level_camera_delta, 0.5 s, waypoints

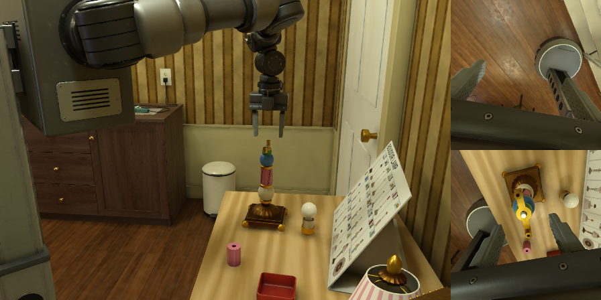R 126 308 1129, 0 100 0, 97 0 -22, 64. L -407 92 1422, 0 100 0, 59 0 -81, 110. Base. Camera 1364, 0 31 95, 100 1 0

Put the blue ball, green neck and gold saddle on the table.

R498583502500500500500 L501500500 B500500500
